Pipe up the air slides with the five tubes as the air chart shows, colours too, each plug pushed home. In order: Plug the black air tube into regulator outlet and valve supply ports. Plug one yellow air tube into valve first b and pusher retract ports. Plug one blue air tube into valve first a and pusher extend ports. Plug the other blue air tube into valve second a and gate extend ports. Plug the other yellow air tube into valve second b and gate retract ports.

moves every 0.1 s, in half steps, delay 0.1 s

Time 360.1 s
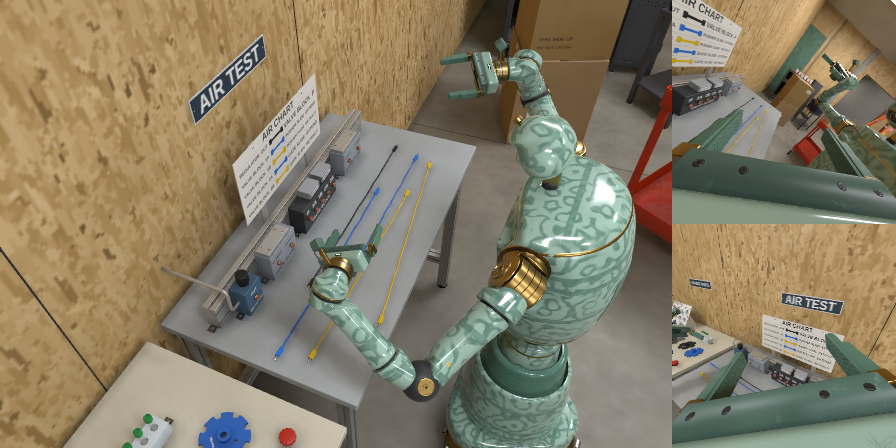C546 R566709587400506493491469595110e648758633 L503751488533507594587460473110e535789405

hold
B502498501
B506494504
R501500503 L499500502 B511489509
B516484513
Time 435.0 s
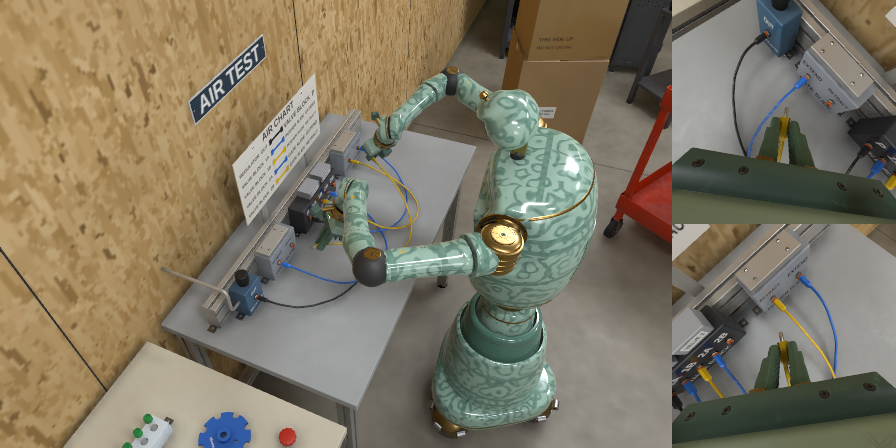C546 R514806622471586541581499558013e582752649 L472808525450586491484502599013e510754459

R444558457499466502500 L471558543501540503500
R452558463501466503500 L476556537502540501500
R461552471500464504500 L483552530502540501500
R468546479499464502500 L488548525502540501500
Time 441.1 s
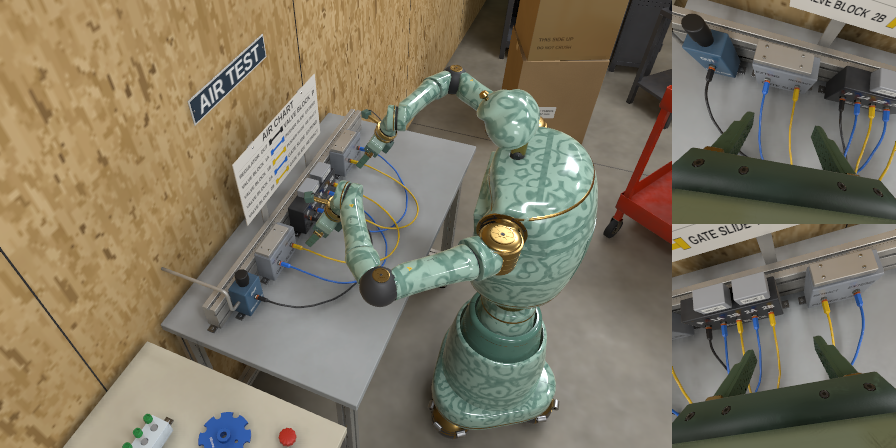C546 R510795611453586521542500591080e586750651 L472797527453586521542501591080e514753445

L500498500
hold
hold
hold
hold
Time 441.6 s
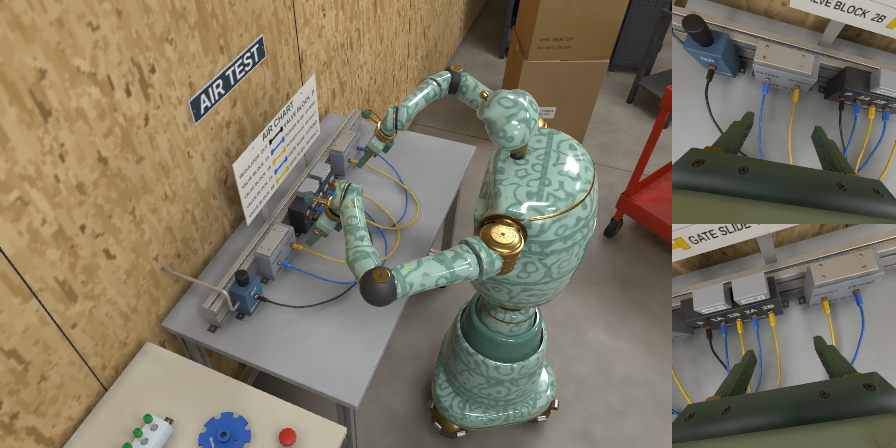C546 R510795611453586521542500591080e586750651 L472797527453586521542501591080e514753445

hold
hold
hold
hold
hold
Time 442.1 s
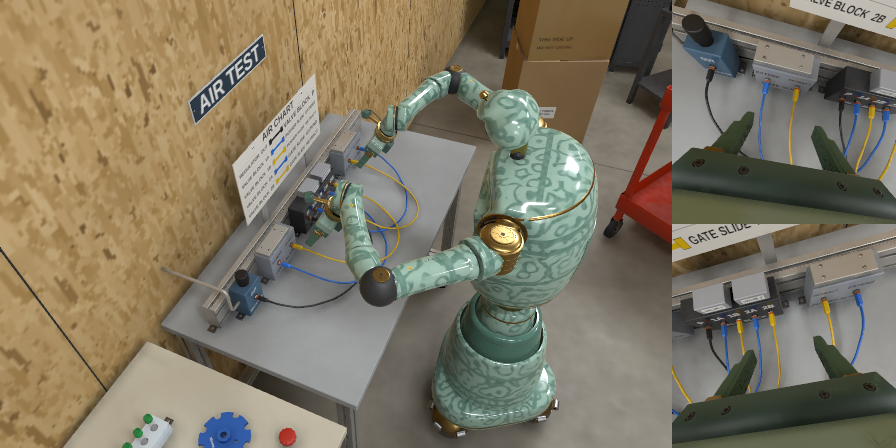C546 R510795611453586521542500591080e586750651 L472797527453586521542501591080e514753445

done
